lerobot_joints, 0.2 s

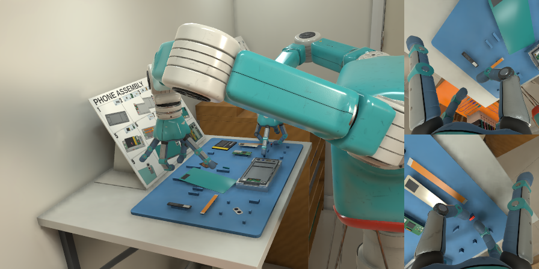R joints 89 69 -86 130 91 -77 -100, 358 -236 18, 0 -4 -100, -100 2 0, 14, tips 0 -14 111, 92 0 112, 0 14 111, -96 0 108. L joints 116 58 -104 98 -63 75 -37, 481 207 126, -1 0 -100, -2 -100 0, 26, tips 0 20 111, 94 0 110, 0 -20 111, -96 0 109. Torso joints 340. Base. Camera 83 892 480, 40 -85 -33, -91 -39 -9
{"right_j1.pos": 89.4, "right_j2.pos": 69.3, "right_j3.pos": -86.4, "right_j4.pos": 130.3, "right_j5.pos": 90.8, "right_j6.pos": -77.3, "right_j7.pos": -100.0, "right_grip.pos": 11, "right_thumb_x.pos": 0.0, "right_thumb_y.pos": -13.8, "right_thumb_z.pos": 110.9, "right_index_x.pos": 92.0, "right_index_y.pos": 0.0, "right_index_z.pos": 112.2, "right_middle_x.pos": 0.0, "right_middle_y.pos": 13.7, "right_middle_z.pos": 111.2, "right_ring_x.pos": -96.3, "right_ring_y.pos": 0.0, "right_ring_z.pos": 108.3, "left_j1.pos": 116.4, "left_j2.pos": 58.4, "left_j3.pos": -104.0, "left_j4.pos": 97.8, "left_j5.pos": -63.1, "left_j6.pos": 75.2, "left_j7.pos": -37.3, "left_grip.pos": 21, "left_thumb_x.pos": 0.0, "left_thumb_y.pos": 19.8, "left_thumb_z.pos": 111.1, "left_index_x.pos": 94.4, "left_index_y.pos": 0.0, "left_index_z.pos": 110.2, "left_middle_x.pos": 0.0, "left_middle_y.pos": -19.9, "left_middle_z.pos": 111.2, "left_ring_x.pos": -96.0, "left_ring_y.pos": 0.0, "left_ring_z.pos": 108.8, "t1.pos": 340.1, "forward.pos": 0.0, "left.pos": 0.0, "turn_left.pos": 0.0}

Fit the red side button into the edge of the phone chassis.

{"right_j1.pos": 89.3, "right_j2.pos": 69.2, "right_j3.pos": -86.5, "right_j4.pos": 130.3, "right_j5.pos": 90.5, "right_j6.pos": -77.2, "right_j7.pos": -99.9, "right_grip.pos": 11, "right_thumb_x.pos": 0.0, "right_thumb_y.pos": -13.7, "right_thumb_z.pos": 110.8, "right_index_x.pos": 96.0, "right_index_y.pos": 0.0, "right_index_z.pos": 108.2, "right_middle_x.pos": 0.0, "right_middle_y.pos": 13.9, "right_middle_z.pos": 110.7, "right_ring_x.pos": -97.2, "right_ring_y.pos": 0.0, "right_ring_z.pos": 108.4, "left_j1.pos": 116.4, "left_j2.pos": 58.4, "left_j3.pos": -104.0, "left_j4.pos": 97.8, "left_j5.pos": -63.1, "left_j6.pos": 75.2, "left_j7.pos": -37.3, "left_grip.pos": 21, "left_thumb_x.pos": 0.0, "left_thumb_y.pos": 19.8, "left_thumb_z.pos": 111.1, "left_index_x.pos": 96.4, "left_index_y.pos": 0.0, "left_index_z.pos": 108.2, "left_middle_x.pos": 0.0, "left_middle_y.pos": -20.0, "left_middle_z.pos": 111.1, "left_ring_x.pos": -95.3, "left_ring_y.pos": 0.0, "left_ring_z.pos": 109.1, "t1.pos": 340.1, "forward.pos": 0.0, "left.pos": 0.0, "turn_left.pos": 0.0}
